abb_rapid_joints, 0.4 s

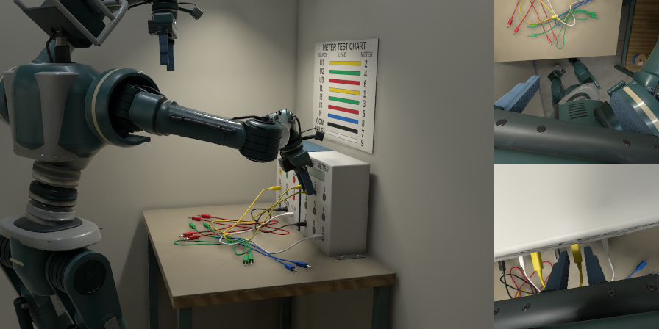R joints 62 65 -64 99 57 -82 67, 519 -412 164, 34 -22 -91, -57 -82 -1, 24. L joints 143 -4 -88 76 -33 92 -144, 256 -132 507, -8 -12 -99, -76 -63 14, 110. Torso joints 482. Base. Camera -771 -1243 520, 76 62 -19, 63 -77 1
T_ROB_R: MoveAbsJ [62.0,65.5,-63.8,99.4,57.3,-82.0,67.3], vmax, fine, tool0;
T_ROB_R: g_MoveTo 24.0;
T_ROB_L: MoveAbsJ [142.5,-4.2,-88.2,76.1,-33.2,92.0,-144.1], vmax, fine, tool0;
T_ROB_L: g_MoveTo 110.0;
Set_torso [482.2];
Set_base [0.0,0.0,0.0];

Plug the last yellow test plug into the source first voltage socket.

T_ROB_R: MoveAbsJ [62.2,66.1,-63.5,101.0,57.7,-83.0,68.0], vmax, fine, tool0;
T_ROB_R: g_MoveTo 25.8;
T_ROB_L: MoveAbsJ [142.5,-4.2,-88.2,76.2,-33.2,91.9,-144.1], vmax, fine, tool0;
Set_base [0.1,-0.1,0.0];
